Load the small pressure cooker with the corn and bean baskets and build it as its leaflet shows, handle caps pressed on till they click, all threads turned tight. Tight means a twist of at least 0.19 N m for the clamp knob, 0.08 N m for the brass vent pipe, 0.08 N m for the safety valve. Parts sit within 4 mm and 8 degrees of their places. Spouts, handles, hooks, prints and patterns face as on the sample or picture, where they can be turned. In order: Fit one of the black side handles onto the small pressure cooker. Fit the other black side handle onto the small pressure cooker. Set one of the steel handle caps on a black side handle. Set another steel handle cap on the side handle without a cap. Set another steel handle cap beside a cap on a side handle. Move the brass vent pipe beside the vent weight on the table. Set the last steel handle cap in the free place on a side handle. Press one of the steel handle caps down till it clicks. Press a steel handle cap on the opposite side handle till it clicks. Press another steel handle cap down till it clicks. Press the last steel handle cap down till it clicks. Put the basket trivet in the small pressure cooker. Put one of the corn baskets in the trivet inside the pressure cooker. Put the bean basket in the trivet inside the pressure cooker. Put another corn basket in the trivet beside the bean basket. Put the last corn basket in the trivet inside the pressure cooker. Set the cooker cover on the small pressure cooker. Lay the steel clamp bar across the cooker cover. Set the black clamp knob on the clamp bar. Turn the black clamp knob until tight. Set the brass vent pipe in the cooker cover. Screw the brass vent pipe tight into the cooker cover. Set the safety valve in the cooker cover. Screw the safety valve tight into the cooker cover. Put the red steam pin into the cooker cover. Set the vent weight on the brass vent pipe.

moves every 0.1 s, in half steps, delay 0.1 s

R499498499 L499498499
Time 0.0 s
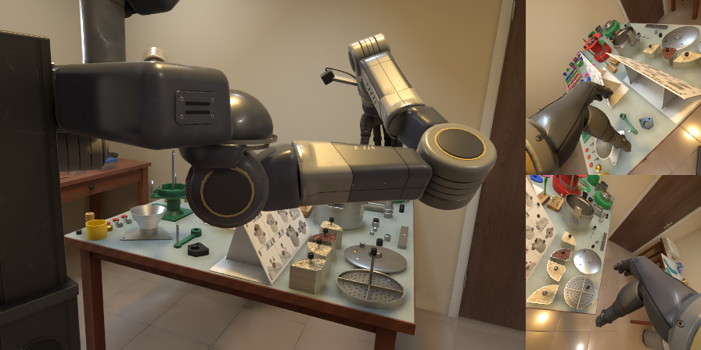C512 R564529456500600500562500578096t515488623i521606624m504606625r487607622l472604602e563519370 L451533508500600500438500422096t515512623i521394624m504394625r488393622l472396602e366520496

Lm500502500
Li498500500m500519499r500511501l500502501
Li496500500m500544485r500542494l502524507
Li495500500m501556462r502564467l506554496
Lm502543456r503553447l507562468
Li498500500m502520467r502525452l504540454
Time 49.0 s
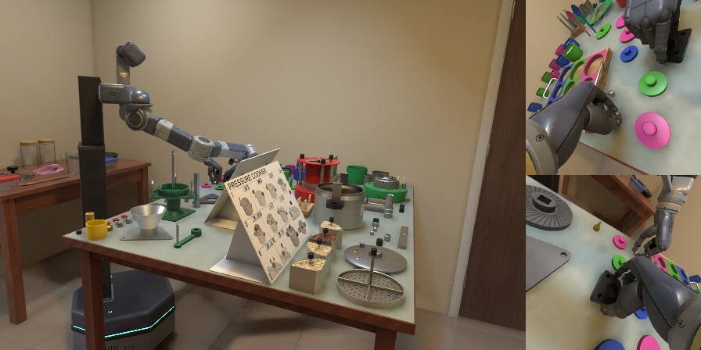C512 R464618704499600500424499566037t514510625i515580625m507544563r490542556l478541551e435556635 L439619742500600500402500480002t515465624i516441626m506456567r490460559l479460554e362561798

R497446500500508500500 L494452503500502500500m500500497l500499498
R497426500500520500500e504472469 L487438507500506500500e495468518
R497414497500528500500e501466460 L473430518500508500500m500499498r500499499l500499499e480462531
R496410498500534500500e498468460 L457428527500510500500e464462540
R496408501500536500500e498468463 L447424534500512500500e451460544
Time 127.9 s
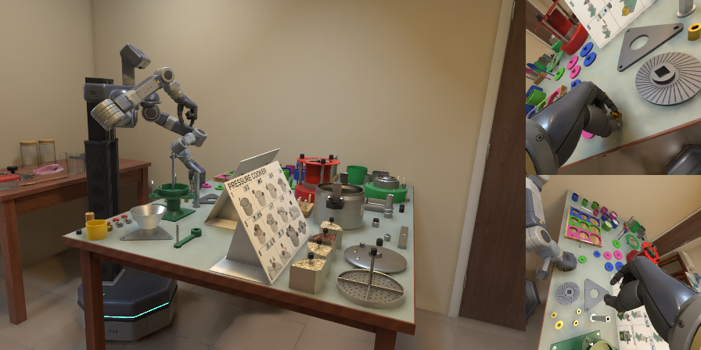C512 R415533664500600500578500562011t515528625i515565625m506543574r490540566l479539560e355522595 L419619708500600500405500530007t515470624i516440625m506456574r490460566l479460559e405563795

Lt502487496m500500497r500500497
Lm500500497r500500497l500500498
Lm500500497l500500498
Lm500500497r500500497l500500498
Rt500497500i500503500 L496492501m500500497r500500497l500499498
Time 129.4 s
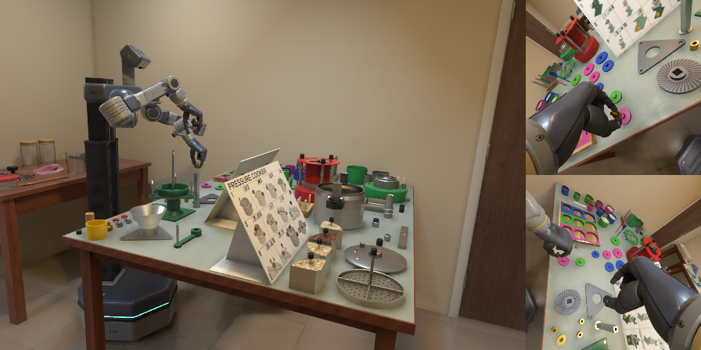C512 R421544676500600500585500553015t515525625i515568625m506543574r490540566l479539560e361519596 L418591726500600499408501539005t515468624i516441625m506455562r490458556l478458551e402550813

R531562573501520499500e594508537 L493424571500510500500e447458575
R532562574500520497500e594502546 L494426572501508501500e439462572
R531564573500522497500 L494426572501508501500
R532564571501522499500 L493424571500510500500
R532562571500522500500 L491424572500510500500
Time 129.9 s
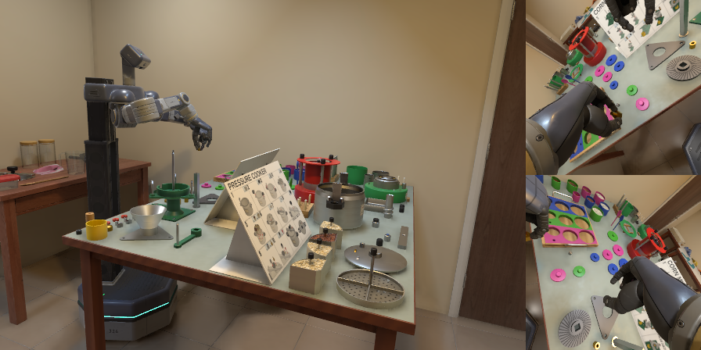C512 R430562696500600500594500535015t515525625i515568625m506543574r490540566l479539560e385517608 L416569746501600500412501547006t515468624i516441625m506455562r490458556l478458551e386539833

R532562571499522499500 L493424571501510501500
R532564571500522497500e576518588 L494424569500510503500
R532564571501522499500e566526589 L494426569499510501500
R532564571500520500500e557532595 L493426571500510500500
R531564570500520500500e547536593 L493428568501510501500
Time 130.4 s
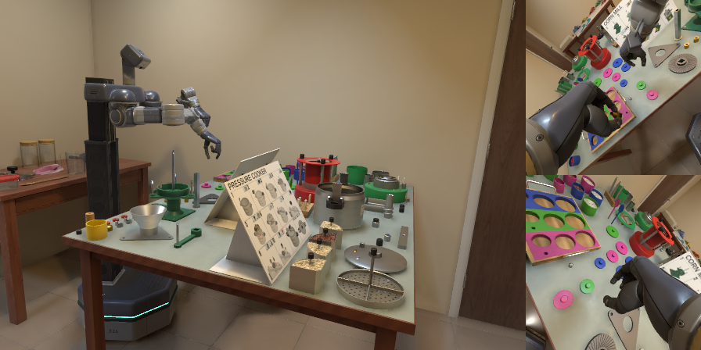C512 R441582718499600500599501513015t515525625i515568625m506543574r490540566l479539560e410523636 L415546768501600499417501556006t515468624i516441625m506455562r490458556l478458551e365535845

R532562569501522499500e539538596 L494432561501508501500
R532562569500522497500 L496446548500506500500
R531562567499520499500 L496464531500506500500
R527554560500518500500 L497480517
R523544547501516499500 L497492503501500501500
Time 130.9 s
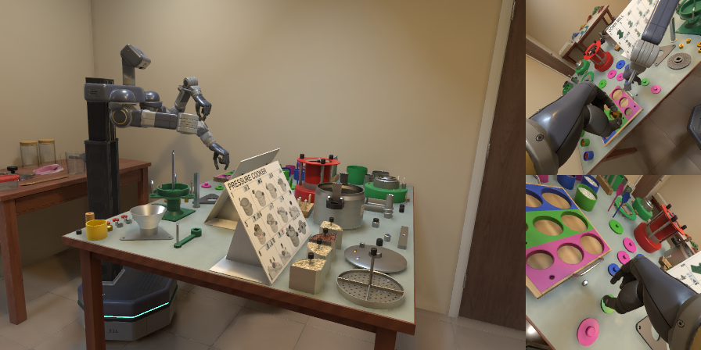C512 R449598736500600499600500495015t515525625i515568625m506543574r490540566l479539560e417532657 L414534780501600499421501561006t515468624i516441625m506455562r490458556l478458551e361533846

R518538536501512499500e500522552
R511536526501510499500e499516545
R507532516501508499500
R501528507
R497520500 L499498499
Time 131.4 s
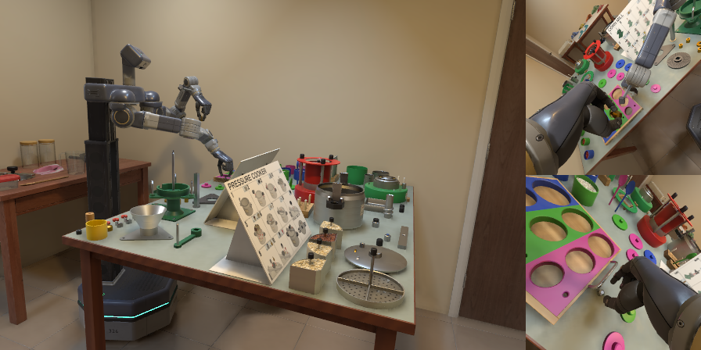C512 R453609744500600500599500485015t515525625i515568625m506543574r490540566l479539560e417540672 L414534780500600500421500561006t515468624i516441625m506455562r490458556l478458551e361532846

R497508497
hold
hold
R499498499 Lt503488497i501510497r500499500
hold
R500498497 L497500494
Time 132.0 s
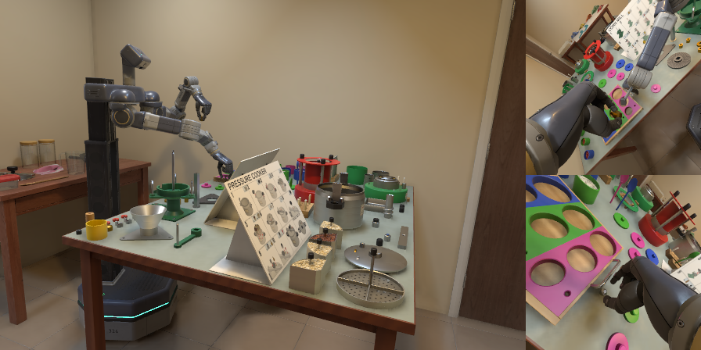C512 R453610744500600500599500485015t515525625i515568625m506543574r490540566l479539560e416540672 L414534780500600500421500561006t516468624i516440625m506455562r490458556l478458551e361532846

hold
hold
L497498497
hold
Lt500489496i502512496
R497502497
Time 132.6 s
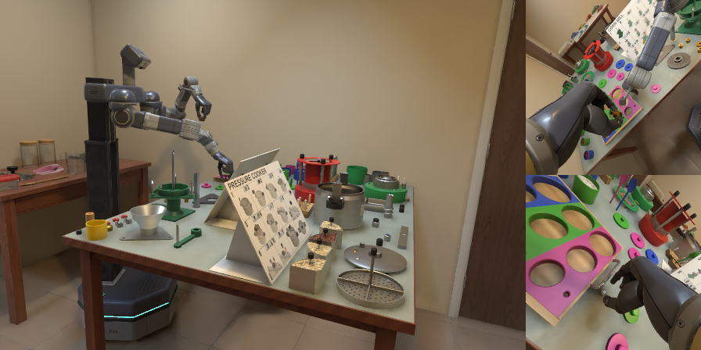C512 R453610744500600500599500485015t515525625i515568625m506543574r490540566l479539560e416540672 L414534780500600500421500561005t517467624i516440625m506455562r490457556l478458551e362532846

R497510497
R497522497500502500500
R499532499
R500532497
R499526496e498508507
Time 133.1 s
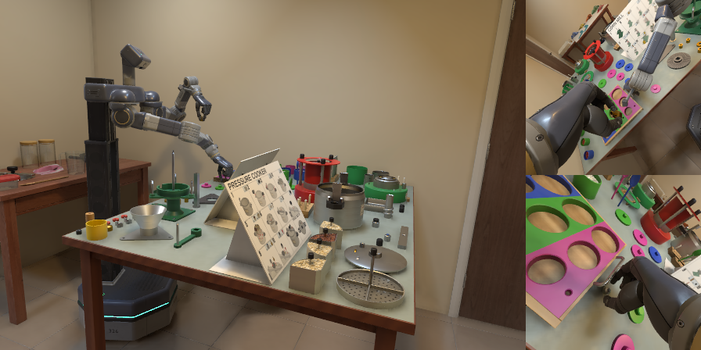C512 R453616744500600500599500484015t515525625i515568625m506543574r490540566l479539560e416543672 L414534780500600500421500561005t516467624i516440625m506455562r490457556l478458551e362532846

R497514497500500500500
hold
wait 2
R499500499t500507500i500495500
R500500500
Ri500495500
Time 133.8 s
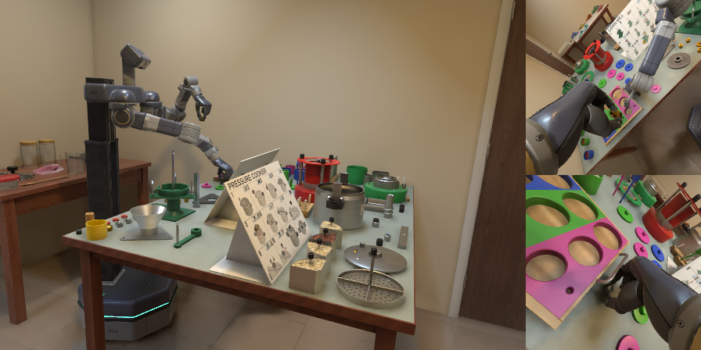C512 R453619744500600500599500484014t515526625i515568626m506543574r490540566l479539560e416544673 L414534779500600500421500561005t516467624i516440625m506455562r490457556l478458551e362532846

R497500500t500506500i500494500
Rt500506500i501494500
Ri501494500
Rt500503499i500497499
Rt501507498i501494498r500500499l500500499
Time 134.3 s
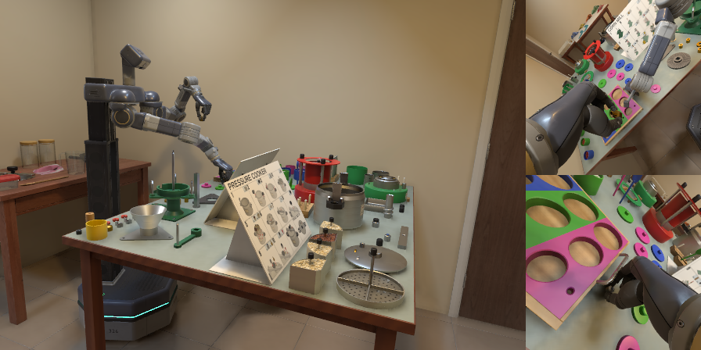C512 R453619744500600500599500484003t515534625i516561626m506543574r490540566l479539560e416544673 L414534779500600500421500561005t516467624i516440625m506455562r490457556l478458551e362532846

Rt501511496i502489496m500500497r500500497l500500497 Lt500489497
Rt501515495i502486495
Rm500500497r500500497
Rm500500497r500500497l501501498
Rm500500497l501501498
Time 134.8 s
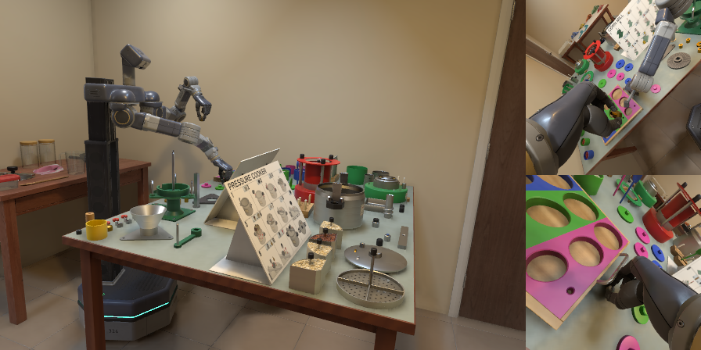C512 R453619744500600500599500484001t515535624i516559625m506543571r490540563l479539557e416544673 L414534780500600500421500561005t515468624i516440625m506455562r490457556l478458551e362532846

Rm500500497r500500497l501501498
Rm500500497r500500497l500500498
R499492499
R499480499m500500497r500501497l500500498
R499462496
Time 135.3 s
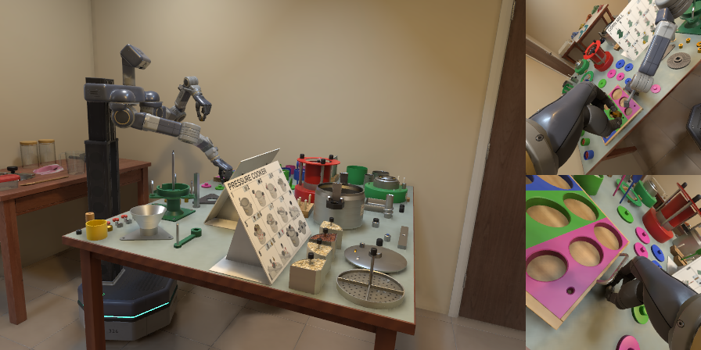C512 R453618744500600500599500484001t515535624i516559625m506544567r490540559l479540554e416544673 L414534780500600500421500561005t515468624i516440625m506455562r490457556l478458551e362532846

R495448491500498500500m500500497l500501498
R488444479500494500500
R481444463500490500500m500501498r499501499e504466446
R473444446500484500500e500462428
R468438434500480500500e494460412
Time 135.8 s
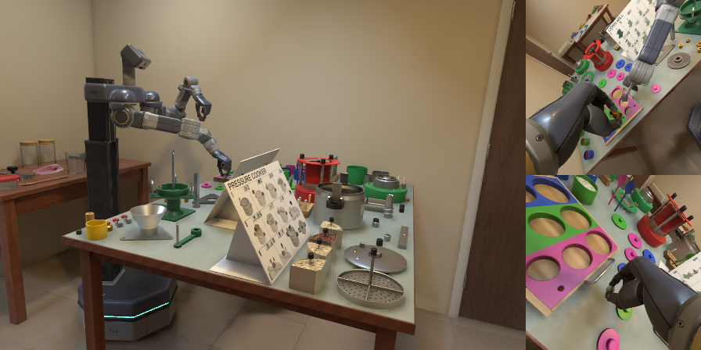C512 R450604738500600500600500490002t515535624i516559625m506544563r490542557l478541552e417535661 L414534780500600499421500561005t515468624i516440625m506455562r490457556l478458551e362532846

R465432428500480500500e485456403
R463430427499480501500e478456405
R463430427499478501500e468456406 Le503500500
R463432427500478500500e457458403
R463430427501478501500e447460410
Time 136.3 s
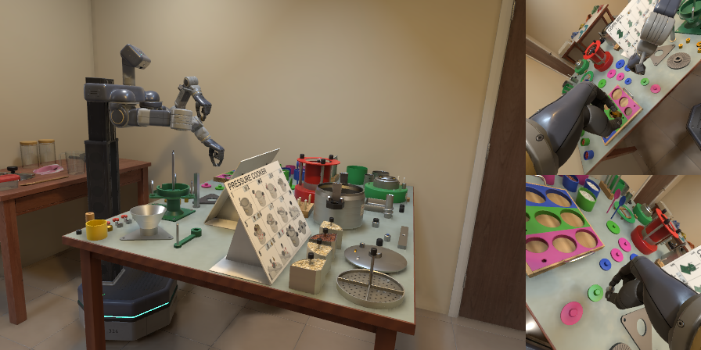C512 R442587720500600500600500508002t515535624i516559625m507545563r490542557l478541552e412526640 L414534779500600500421500561005t515468624i516440625m506455562r490457556l478458551e361532846

R463430427500478503500e437462408
R463432427499478501500e428468414
R465430428500478500500e418474418
R465430428500480500500e414488424
R463432427500480500500e412512432
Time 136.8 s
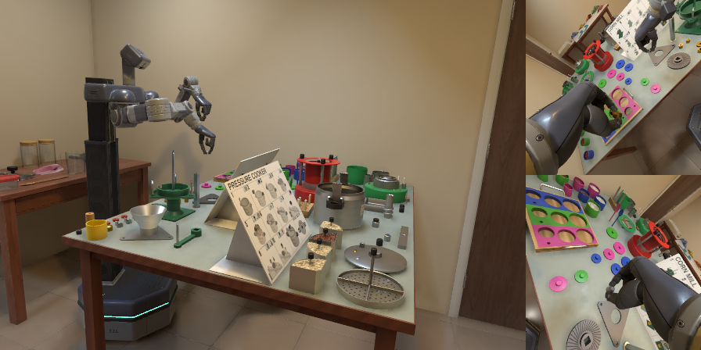C512 R432568700500600500596500529002t515535624i516559625m507545563r490542557l478541552e393516614 L414534779500600500421500561005t515468624i516440625m506455562r490457556l478458551e361532846

R463432427501478501500
R463430427500478503500
R465430428500478503500
R465430428501478501500
R466432430500480500500
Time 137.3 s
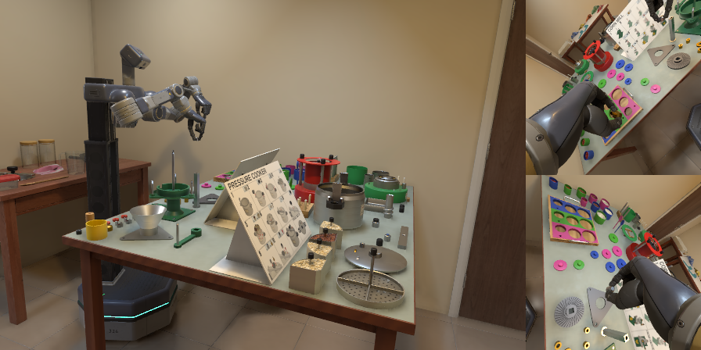C512 R422549680500600500588500548002t515535624i516559625m507545563r490542557l478541552e368520599 L414534779500600500421500561005t515468624i516440625m506455562r490457556l478458551e361532846

R469438436499482501500e452514485
R476450449500484503500e466506491
R484466466501490501500
R491480481501494501500
hold
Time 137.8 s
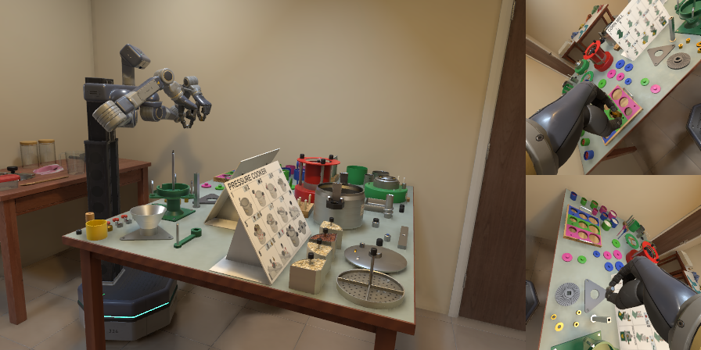C512 R415534665501600500579499561002t515535624i516559625m507545563r490542557l478541552e356524595 L414534779500600500421500561005t515468624i516440625m506455562r490457556l478458551e361532846

R499498499
hold
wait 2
Rt502513496r500501499l500501499
R496500501
hold
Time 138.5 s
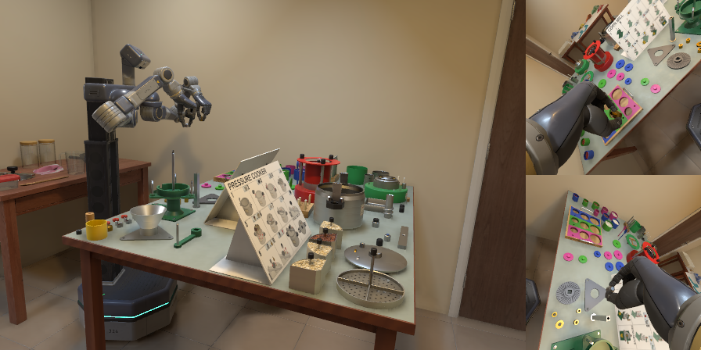C512 R415533664500600500578500562002t515535624i516559625m507545563r490542556l478542551e356524595 L414534779500600500421500561005t515468624i516440625m506455562r490457556l478458551e361532846

hold
hold
B499499500
B498496501
B495491503
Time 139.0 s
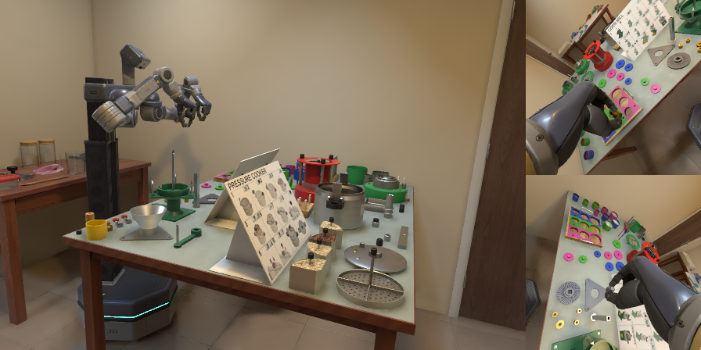C512 R415533664500600500578500562002t516535625i516559625m507545563r490543556l478542551e355524595 L414534779500600500421500561005t515468624i516440625m506455562r490457556l478458551e361532846

B493486504
B490482506
B488478507
R497500497 B485473508
B483469509
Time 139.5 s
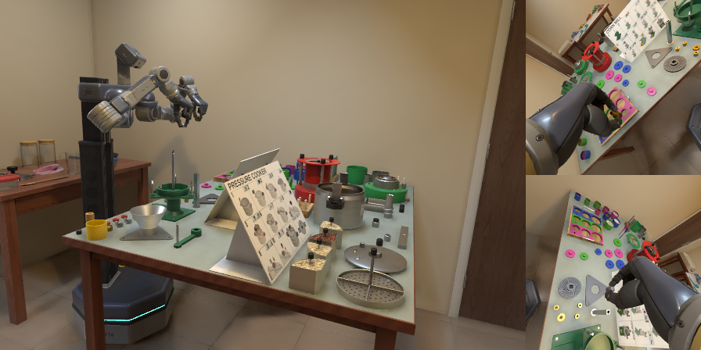C512 R411533658500600500577500564002t516535625i516559625m507545563r490543556l478542551e353524587 L408534773500600500420500560005t515468624i516440625m506455562r490457556l478458551e354532838

B481465511
B480462512
B478458513
B476455513
B474452514
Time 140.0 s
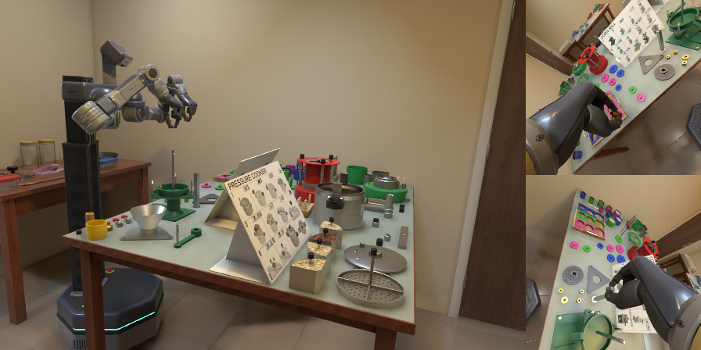C512 R403533641500600500574500567002t516535625i516559625m507545563r490543556l478542551e349524568 L396534756500600500417500556005t515468624i516440625m506455562r490457556l478458551e339532819

B473449516
B471446517
B470443517
B469441517
B468440518
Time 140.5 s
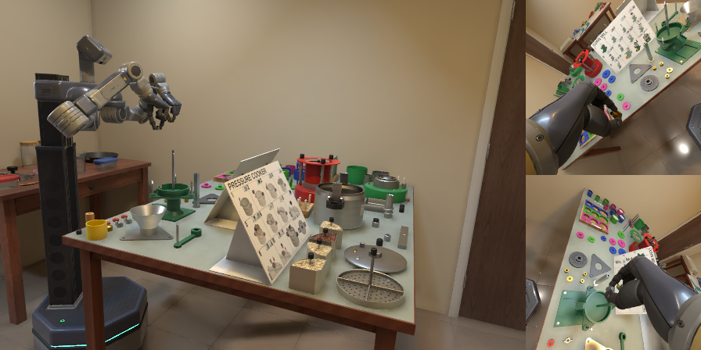C512 R393533617500600500570500571002t516535625i516559625m507545563r490543556l478542551e343524540 L378534731500600500414500551005t515468624i516440625m506455562r490457556l478458551e318532791

B467439519
B467437519
B467436519
B466436520
B466436520
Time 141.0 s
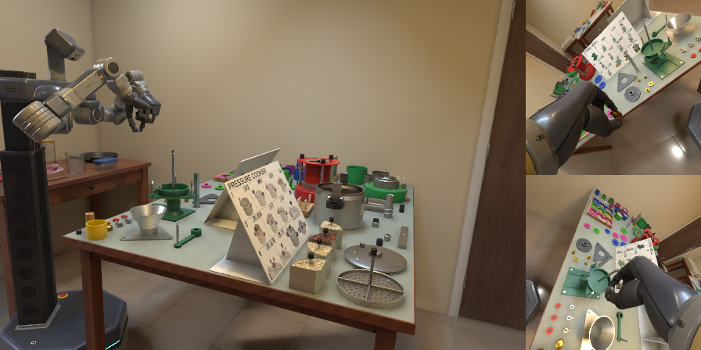C512 R383533587500600500565500576002t516535625i516559625m507545563r490543556l478542551e339524507 L360534700500600500410500544005t515468624i516440625m506455562r490457556l478458551e296532755

B467436519
B467437519
B467438519
B467439519
B468440518
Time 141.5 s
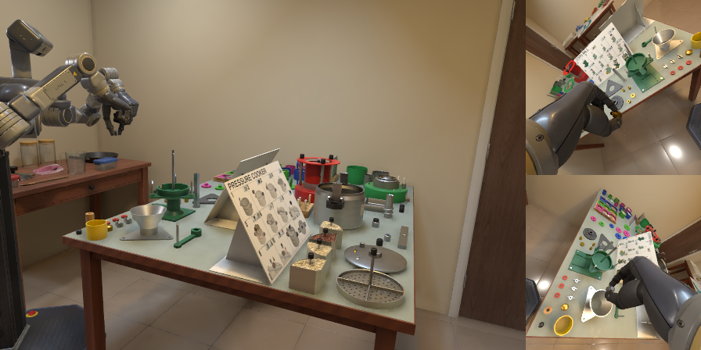C512 R375533556500600500559500581002t516535625i516559625m507545563r490543556l478542551e337524473 L344534666500600500407500537005t515468624i516440625m506455562r490457556l478458551e275532717

B470442517
B471445517
B472447516
B473450515
B475453515
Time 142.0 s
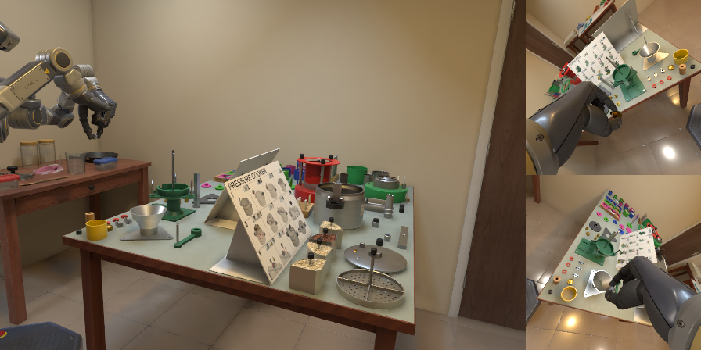C512 R371533527500600500553500585002t516535625i516559625m507545563r490543556l478542551e338524442 L332534635500600500405500531005t515468624i516440625m506455562r490457556l478458551e260532681

B476456514
B478459512
B480463511
B482467510
B484471509
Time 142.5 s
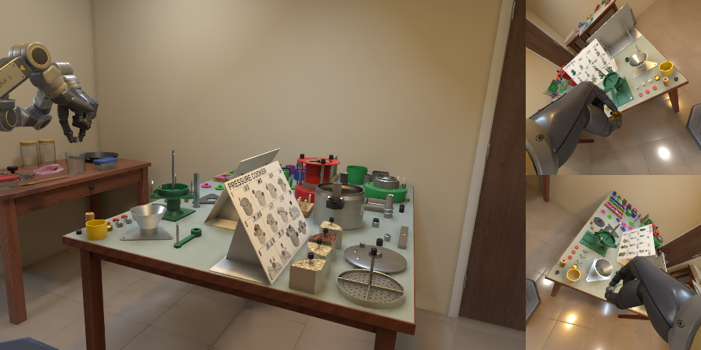C512 R368533505500600500549500587002t516535625i516559625m507545563r490543556l478542551e340524419 L323534611500600500404500526005t515468624i516440625m506455562r490457556l478458551e249532654

B487475508
B489479506
B491484505
B494489504
Rt500513496 B496493502
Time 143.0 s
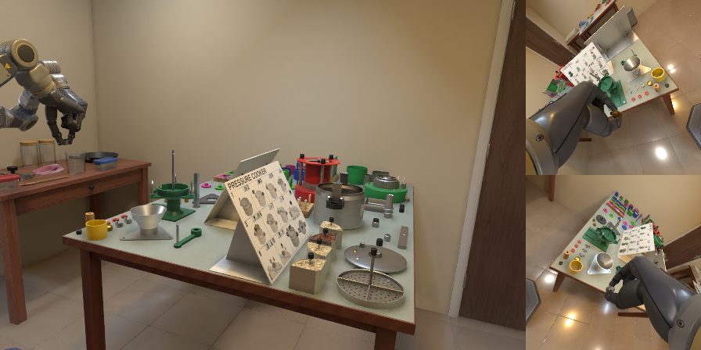C512 R367533493500600500546500589002t516535625i516559625m507545563r490543556l478542551e341524407 L320534598500600500403500524005t515468624i516440625m506455562r490457556l478458551e244532638

hold
B501497502
B502493505
B503487508
B505481510
